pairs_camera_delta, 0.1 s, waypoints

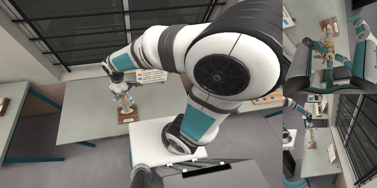R -116 -1 697, 0 48 88, -88 42 -23, 27, tips 0 -22 133, 92 -30 143, 13 17 133, -13 18 133, -92 -30 143. Base. Camera 981, 0 -48 -88

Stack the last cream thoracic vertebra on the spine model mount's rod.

position x=+0 y=-1 z=-1 rotation rx=+0.0 ry=+0.2 rz=+0.4 grip=+1 thumb thumb_x=+0 thumb_y=-1 thumb_z=+0 index index_x=+0 index_y=+0 index_z=+0 middle middle_x=+0 middle_y=+1 middle_z=+0 ring ring_x=-1 ring_y=+0 ring_z=+0 little little_x=+0 little_y=+0 little_z=+0 | base forward=+0 left=+0 turn_left=+0.0
